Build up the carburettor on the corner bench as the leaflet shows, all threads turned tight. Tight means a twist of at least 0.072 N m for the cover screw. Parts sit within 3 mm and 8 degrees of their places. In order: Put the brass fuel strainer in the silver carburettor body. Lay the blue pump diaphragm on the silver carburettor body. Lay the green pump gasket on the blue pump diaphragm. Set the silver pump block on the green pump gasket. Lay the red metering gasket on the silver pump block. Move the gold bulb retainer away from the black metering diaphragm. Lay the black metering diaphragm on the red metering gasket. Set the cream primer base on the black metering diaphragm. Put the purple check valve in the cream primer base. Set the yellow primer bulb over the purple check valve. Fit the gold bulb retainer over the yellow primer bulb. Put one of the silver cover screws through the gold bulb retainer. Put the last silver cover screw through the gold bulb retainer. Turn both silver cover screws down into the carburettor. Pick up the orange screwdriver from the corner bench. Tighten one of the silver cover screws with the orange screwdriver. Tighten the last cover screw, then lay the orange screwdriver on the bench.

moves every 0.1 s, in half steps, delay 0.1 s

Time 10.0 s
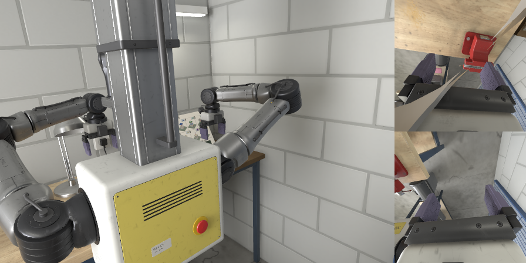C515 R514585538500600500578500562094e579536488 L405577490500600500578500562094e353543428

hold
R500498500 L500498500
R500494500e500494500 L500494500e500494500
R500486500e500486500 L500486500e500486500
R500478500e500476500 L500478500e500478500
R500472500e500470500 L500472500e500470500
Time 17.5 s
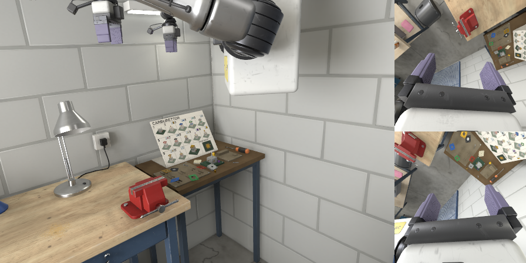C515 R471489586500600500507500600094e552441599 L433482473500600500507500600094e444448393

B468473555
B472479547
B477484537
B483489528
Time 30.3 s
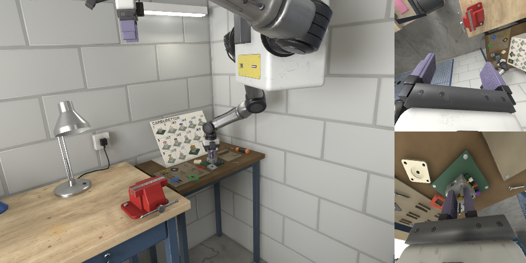C515 R515643624500600500599500515017e572555584 L451482464500600500485500599094e479448388

hold
R499472498
R499446498
R501422502
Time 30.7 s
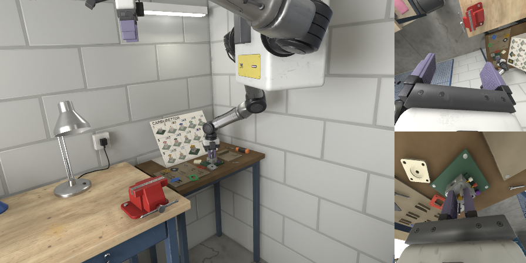C515 R515642624499600500599501515017e573555584 L451482464500600500485500599094e479448388

R496418498500498500538
R479430477497484499500
R456454454495466499500
R432490429490448499500
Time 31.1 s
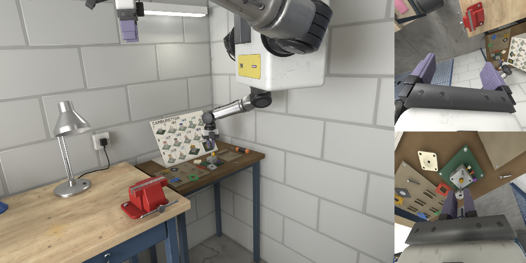C515 R513626623500600500598500519017e580549587 L451482464500600500485500599094e479448388

R419520415489438497500
R415536409487432498500
R415538409487432498500
R415536409489432497500
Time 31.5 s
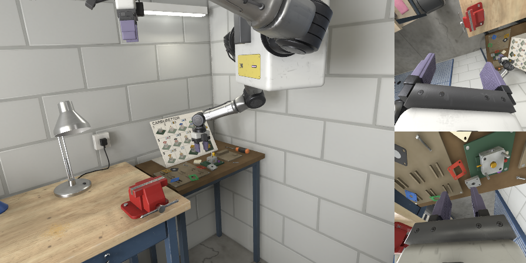C515 R500627609502600494586501551043e570551590 L451482464500600500485500599094e479448388

R415536409490432494500
R414536411490432492500
R417536412492434491500
R418534414493436492500
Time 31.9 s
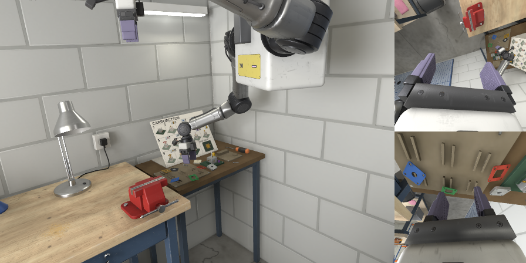C515 R481636588511599489546505588055e550556589 L451482464500600500485500599094e479448388

R426532419493438492500
R439524436494450494500
R457518456495466496500
R479510477496482498500
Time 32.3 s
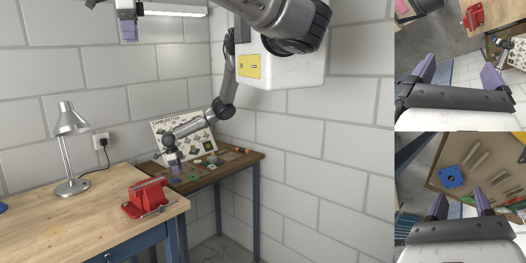C515 R466642572521597491506508600055e529561581 L451482464500600500485500599094e479448388

hold
hold
hold
R497512502
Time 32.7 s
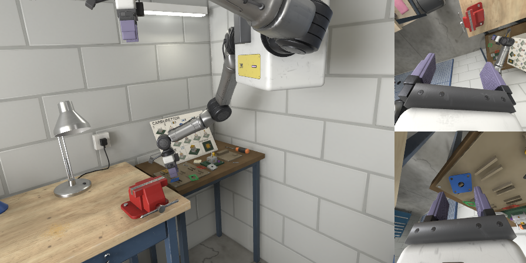C515 R463643569523597491498509600055e525562579 L451482464500600500485500599094e479448388

R494522506499502503500
R497528502
R503524501
R505522497
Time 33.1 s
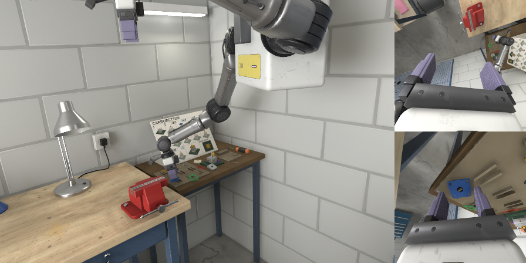C515 R462647570522597491499510600055e524562577 L451482464500600500485500599094e479448388

R503520498
hold
hold
R500500500
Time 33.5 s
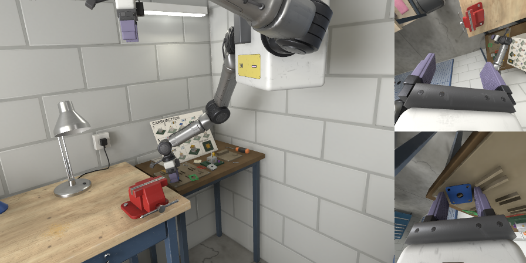C515 R463651569522597491499510600055e523563575 L451482464500600500485500599094e479448388

R501500502500500500485
hold
R500500500
hold
